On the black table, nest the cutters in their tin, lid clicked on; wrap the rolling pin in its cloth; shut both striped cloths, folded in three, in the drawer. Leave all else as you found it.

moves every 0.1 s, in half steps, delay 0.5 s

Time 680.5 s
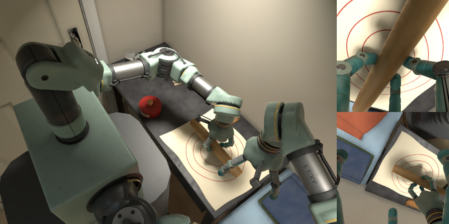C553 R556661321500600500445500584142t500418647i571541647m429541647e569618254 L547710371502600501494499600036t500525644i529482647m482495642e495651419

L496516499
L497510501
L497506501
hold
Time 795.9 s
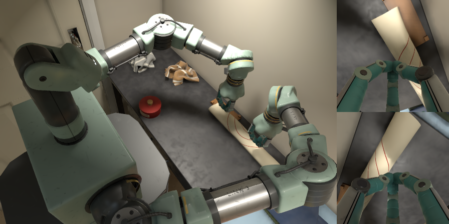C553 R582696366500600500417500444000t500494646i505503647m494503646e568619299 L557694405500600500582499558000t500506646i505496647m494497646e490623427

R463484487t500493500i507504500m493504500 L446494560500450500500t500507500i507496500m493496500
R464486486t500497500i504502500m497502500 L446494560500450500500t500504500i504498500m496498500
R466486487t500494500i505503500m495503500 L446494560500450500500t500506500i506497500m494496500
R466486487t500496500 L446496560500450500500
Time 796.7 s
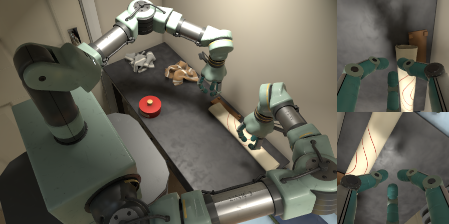C553 R571690362500600500417500444019t500482646i515509646m485509646e569614293 L541689422500600500550500587018t500517646i515492646m485492646e473620441

R464486486t500495500i505503500m495503500 L448494561500450500500t500505500i504498500m495497500
R466486487 L448494561500450500500t500505500i504498500m496498500
R466486487t500495500i504503500m496503500 L449494560500450500500t500505500i505497500m496498500
R466486487i503502500m497502500 L447496558500450500500t500504500i505497500m496498500
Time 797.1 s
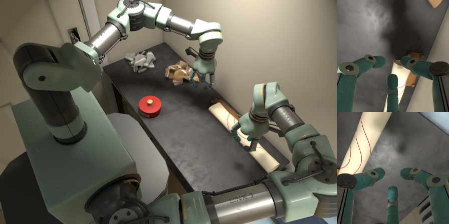C553 R566688361500600500417500444031t500476647i520512646m480511646e569613292 L534689431500600500526500597030t500523646i520489646m480488646e465620447

R464486486t500495500i504502500m496503500 L447496558500450500500t500504500i504498500m496498500
R466486487 L447496558500450500500t500504500i504498500m495497500
R466486487t500495500i504502500m496502500 L447494558500450500500t500504500i504498500
R470488487i504502500m496502500 L447494558500450500500t500504500i504498500m496498500
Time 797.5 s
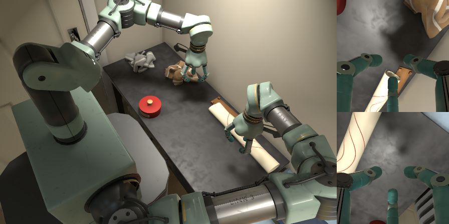C553 R562687359500600500417500444040t500472647i524514647m476514646e569611290 L527688439500600500503500600040t500528646i524486646m476486646e456621451

R476490489 L449494560500450500500t500504500i504498500m496498500
R481492492 L449496560502452501500t500504500i504498500m496498500
R487494494 L451496556502454501500t500504500i503498500m496498500
L454496551500456500500t500504500i503498500m497498500
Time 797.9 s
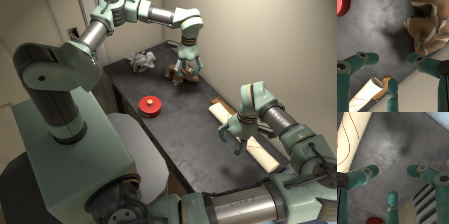C553 R556685357500600500417500444052t500466647i529517647m471517647e569610289 L518688450501600500474500596052t500534646i530483646m471483646e447622454

L461494541500464500500
L470494531500472500500
L482496517
hold
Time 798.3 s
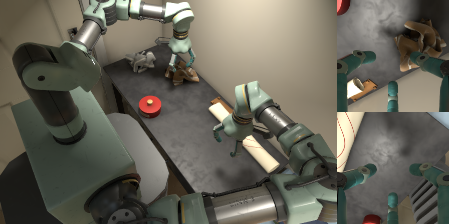C553 R552684356500600500417500444059t500463647i532519647m467519647e568609289 L511687458501600500452501588061t500539646i534481646m467481646e439623456

hold
hold
hold
hold
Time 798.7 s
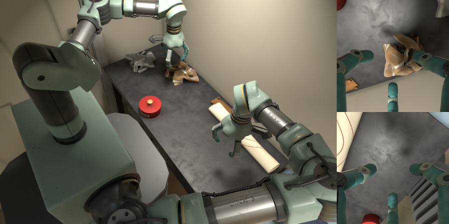C553 R551683356500600500417500444060t500462647i533519647m467519647e568609289 L504687467500600500433501574069t500543646i537479646m463479646e434623458

hold
R501498496 L501496496
hold
hold
R501498496 L501496496
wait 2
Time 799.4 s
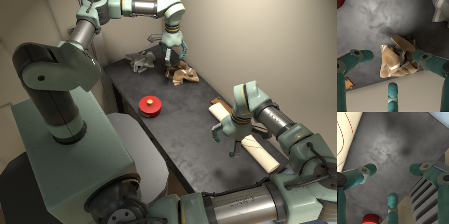C553 R551683356500600500417499444060t500462647i533519647m467519647e568609289 L503687468500600500430500572069t500543646i537479646m463479646e433623458

L497504498500498500500t500499500
L496512499500494500500t500500501
L492530502500490500500t500496499i494503499m506503499
L488544504500486500500t500497500i497501500m502501500
L484558506500484500500t500495499i494503499m505503499
L483566508500480500500t500489498i488507497m512507497
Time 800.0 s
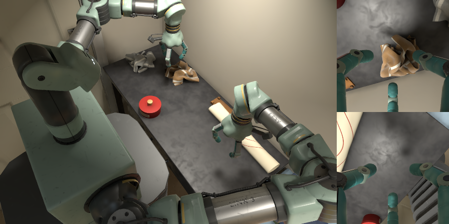C553 R551683355500600500417499444060t500462647i533519647m467519647e568609289 L503687468500600500430500572069t500543646i537479646m463479646e433623458

L483568508500480500500t500498500i498501500m502501500
L484566506500482500500t500502501i503498501m497498501
L488560504m494497502
L492554502500492500500i504498501
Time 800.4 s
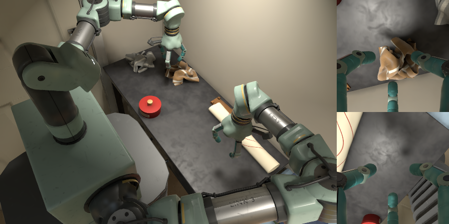C553 R551683355500600500417500444060t500462647i533519647m467519647e568609288 L502692468500600500427500568063t500540646i533480646m466480646e432625458

L496548499
L497544498
L498540496
L498536496
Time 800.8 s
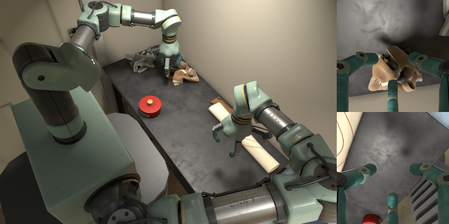C553 R551683355500600500417500444060t500462647i533519647m467519647e568609288 L500703470500600500420500561056t500537646i530482646m469482646e431631458

L499528497e509514497
L499520497e511506498
hold
hold
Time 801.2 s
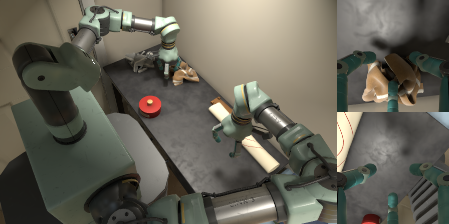C553 R551683355500600500417500444060t500462647i533519647m467519647e568609288 L499711470500600499419500559060t500538646i533481646m467481646e431635458

hold
hold
hold
Lt500498500i498501500m502501500
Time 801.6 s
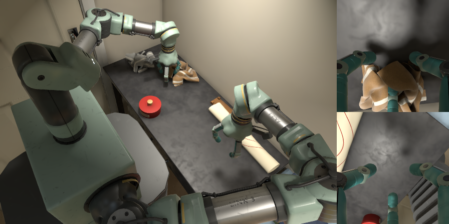C553 R551683355500600500417500444060t500462647i533519647m467519647e569609288 L499715471500600499419500559060t500538646i533481646m467481646e432638458

Lt500491498i489506497m511506497
Lt500498500i497502500m503501500
Lt500490498i488507497m512507497
Lt500499501i500500502m500500502
Lt500497500i496502500m504502500
Lt500490497i488507496m512507496
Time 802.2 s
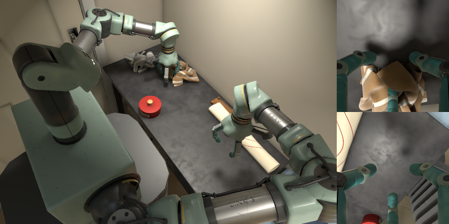C553 R551683355500600500417500444060t500462647i533519647m467519647e568609288 L499716470500600499419500559058t500537646i532481646m468482646e432638458

Lt500501501i502499501m498499501
Lt500502501i502499501m498499501
Lt500500501i499501501m501500501
Lt500499501i501499501m499499501
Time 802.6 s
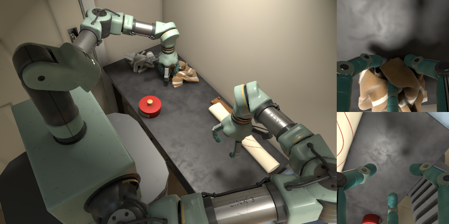C553 R551683355500600500417499444060t500462647i533519647m467519647e568609288 L499716470500600499419500559041t500530646i524486646m476486645e432638458

Lt500496499i495503499m504503499
Lt500499501i500500501m500501501
Lt500496499i495503499m504503499
Lt500489496i486508494m514508494
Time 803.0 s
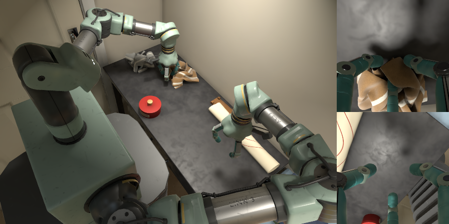C553 R551683355500600500417499444060t500462647i533519647m467519647e568609288 L499716470500600499419500559037t500528646i522487646m478487646e432638458

Lt500481491i477513486m523513486
Lt500482492i479512487m522512487
Lt500488495
Li486506492m514507492
Lt500490496i486507492m515507492
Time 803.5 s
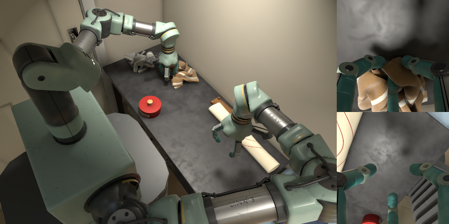C553 R551683355500600500417499444060t500462647i533519647m467519647e568609288 L499716470500600499419500559027t500523646i518490646m482490645e432638458

Li485507491
Lt500488494i484508490m516508490
Lm517508489
Li483508489
Lt500487493m517509489
hold
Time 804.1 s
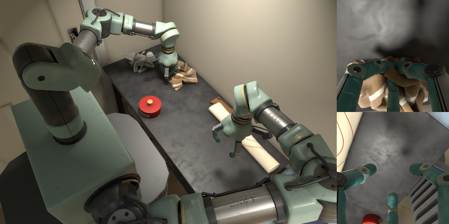C553 R551683355500600500417499444060t500462647i533519647m467519647e568609288 L499716470500600499419500559002t500511642i507497641m492497641e432638458

hold
Li483509488m518509488
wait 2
L499490497i482509488
L499480494
L499464494t500486493
L498448492t500486492
L498434492i482509487m519509487
L498426489t500486492
L498420489
L498418489
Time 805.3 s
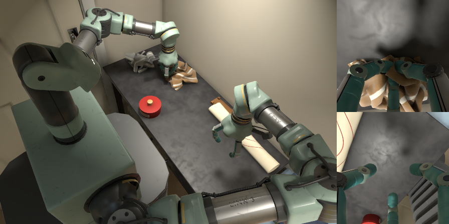C553 R551683355500600500417499444060t500462647i533519647m467519647e568609288 L499715470500600499419500559001t500511643i506498642m492497642e432637458

L498418489
L499418487501502498500
L500420486501508496500
L502418482501514491500
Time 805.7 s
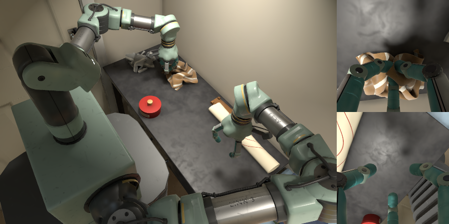C553 R551683355500600500417499444060t500462647i533519647m467519647e568609288 L499706469500600500419500559001t500511643i506498642m492497642e430633458

L505420477503524485500
L508420474503532481500
L507420471505536477500
L510420471504540476500
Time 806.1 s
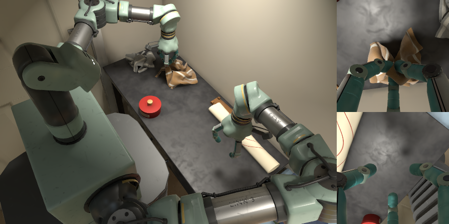C553 R551683355500600500417499444060t500462647i533519647m467519647e568609288 L499694468501600500419501559001t500511644i506498642m492497642e429628458

L510420471505540474500
L510422471505542474500
L510422471505542474500
L510422471503542473500
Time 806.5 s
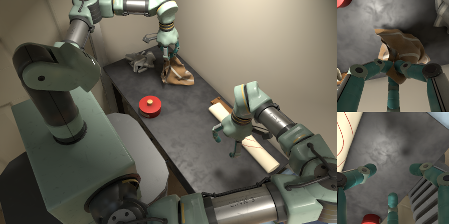C553 R551683355500600500417499444060t500462647i533519647m467519647e568609288 L500684466507600500425505566001t500511644i506498642m492497642e425623458

L510420471503542473500
L509420472503540473500
L510420471505542474500
L510422471505542474500t500486492
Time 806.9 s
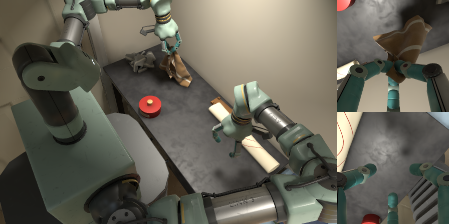C553 R551683355500600500417499444060t500462647i533519647m467519647e568609288 L502671461521598500444512582001t500510643i506498642m492497642e420620458

L511424469505542474500e485486497
L512426464506540473500e489488498
L514432457507538471500e489490498
L518438444511536469500
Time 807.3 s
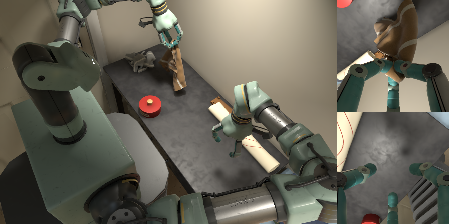C553 R551683355500600500417499444060t500462647i533519647m467519647e568609288 L504660458532595496463516591001t500510643i506498642m492497642e415618458

L521448432514532468500
L525452423516530465500
L527458415518528466500
L528460411519528464500t500486492
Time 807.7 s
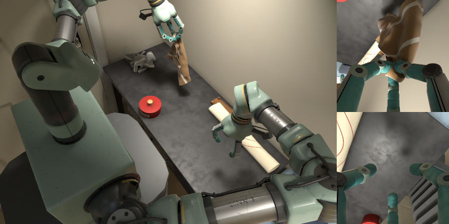C553 R551683355500600500417499444060t500462647i533519647m467519647e569609289 L506649454543590490486517597001t500510643i506497642m492497642e413616457

L526462409519528464500
L528462411517530463500
L528462411517530463500i482510487
L528462411518530462500
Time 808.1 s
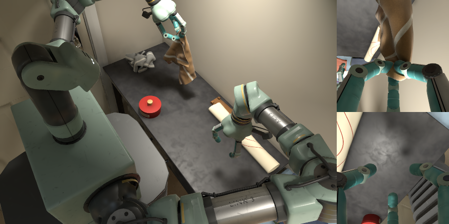C553 R551683355500600500417499444060t500462647i533519647m467519647e569609289 L510640443557581487508510599001t500510643i506497642m492497642e410616457

L528462411520528463500m520510487
L528462411520528463500e526496500
L528462411519528464500
L528462411519528464500
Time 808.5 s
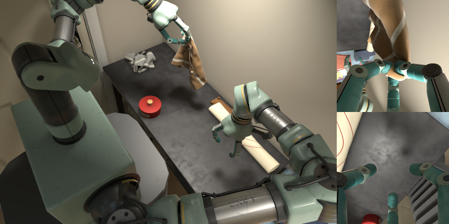C553 R551683355500600500417499444060t500462647i533519647m467519647e569609289 L515634430569571485523498597001t500510643i506497642m492497642e410617457

L528462411517528463500t500485491
L530462412517528463500
L527464415518528466500
L526468421517526468500
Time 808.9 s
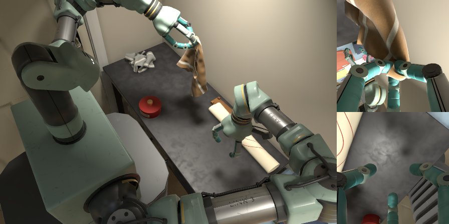C553 R551683355500600500417499444060t500462647i533519647m467519647e569609289 L520628418579558481535482592001t500510644i506498643m492497643e413618458

L520472434513522473500
L514480449509516479500
L508486469506510487500
hold
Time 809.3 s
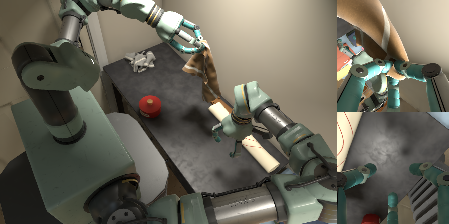C553 R551683355500600500417500444060t500462647i533519647m467519647e569609289 L524623406585547475542469585001t500510644i506498643m492497643e418617458

hold
hold
hold
hold
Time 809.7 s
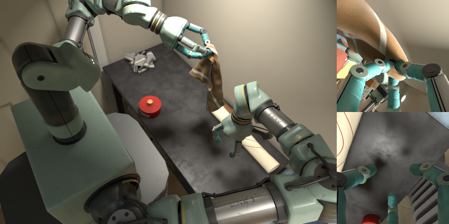C553 R551683355500600500417499444060t500462647i533519647m467519647e569609289 L528619395588535467547455576000t500510644i506498643m492497643e425618458

hold
hold
hold
hold
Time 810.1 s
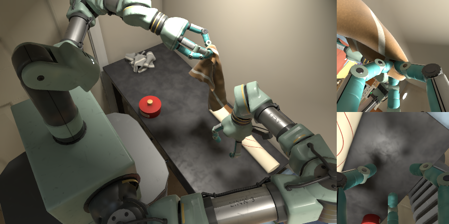C553 R551683355500600500417500444060t500462647i533519647m467519647e569609289 L528618394588534466547453575000t500510644i506498643m492497643e426618458

hold
hold
hold
hold
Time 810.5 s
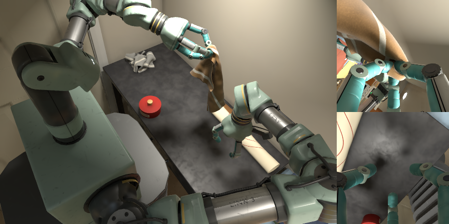C553 R551683355500600500417499444060t500462647i533519647m467519647e569609289 L528618394588534466547453575000t500510644i506498643m492497643e426618458

hold
hold
hold
hold
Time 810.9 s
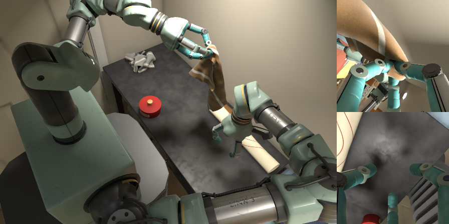C553 R551683355500600500417499444060t500462647i533519647m467519647e569609289 L528618394588534466547453575000t500510644i506498643m492497643e426618458

hold
hold
hold
hold
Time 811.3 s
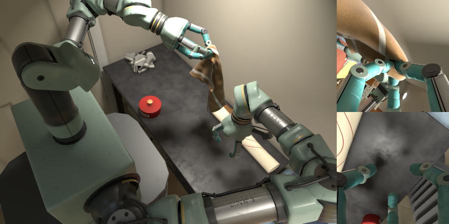C553 R551683355500600500417499444060t500462647i533519647m467519647e569609289 L528618394588534466547453575000t500510644i506498643m492497643e426618458

hold
hold
hold
hold
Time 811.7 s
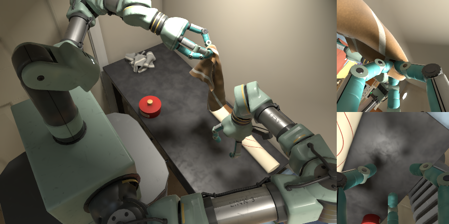C553 R551683355500600500417499444060t500462647i533519647m467519647e569609289 L528618394588534466547453575000t500510644i506498643m492497643e426618458

hold
hold
hold
hold
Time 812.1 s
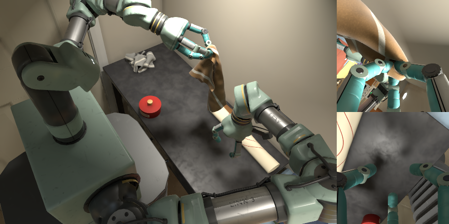C553 R551683355500600500417499444060t500462647i533519647m467519647e569609289 L528618394588534466547453575000t500510644i506498643m492497643e426618458

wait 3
R499494497503502502500
R499490497507504507500m501500500
R499484497513510513500
R499480494517514521500t500501500i499500500m501499500
R499476494523516527500
R499474494528518530500
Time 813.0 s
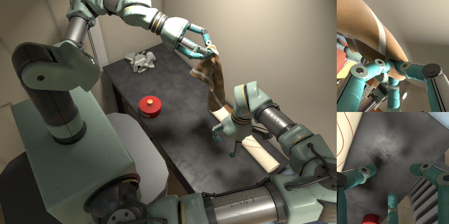C553 R551683355500600500417499444060t500462647i533519647m467519647e569609289 L528618394588534466547453575000t500510644i506498643m492497643e426618458

R499472494528520533500i499499500
R499470494530520534500t500501500m501500500
R501468496530520534500t500504499i495497499m505497499
R501468496530520534500t500501500i499500500m501500500
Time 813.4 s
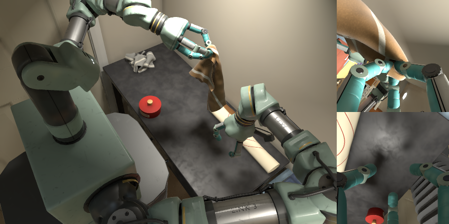C553 R551681355493600506415497448059t500463647i533519647m468519647e569611285 L528618394588534466547453575000t500510644i506498643m492497643e426618458

R501470496530520534500t500504499i495497499m505497499
R499470494530520534500t500500501i499500500m501500500
R499472494530520534500i501500500m499500500
R499470494530520534500i501501501m499501501
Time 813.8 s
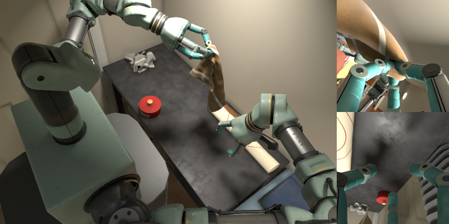C553 R551677355478595522411489456057t500464647i532518647m468518647e571617274 L528618394588534466547453575000t500510644i506498643m492497643e426618458

R496470495530520534500
R496470495530520534500t500501499
R496472495530520534500t500501500i500499500
R498472496530520534500t500501500i499499500m501499500
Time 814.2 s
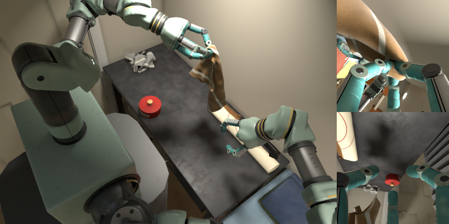C553 R551673355465585539410479463050t500466646i528516646m472516646e571624263 L528618394588534466547453575000t500510644i506498643m492497643e426618458

R497472498529520536500
R496472502526518537500t500501499i498499499m502499499
R493474507525514538500t500501500i499500500m500499500e488540478
R492476512524508540500
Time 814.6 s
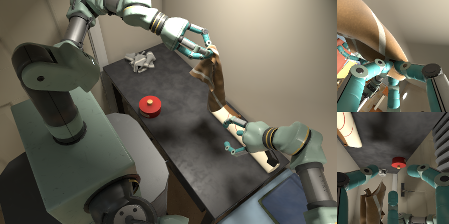C553 R550669355457572553410470467052t500466647i529517647m471517647e569631254 L528618394588534466547453575000t500510644i506498643m492497643e426618458

R489478517523506542500
R488478518523502544500t500501500i499499500m502499500
R487478520523502544500i500499500m501500500
R487478520523502544500i500499500m501500500 L497498498
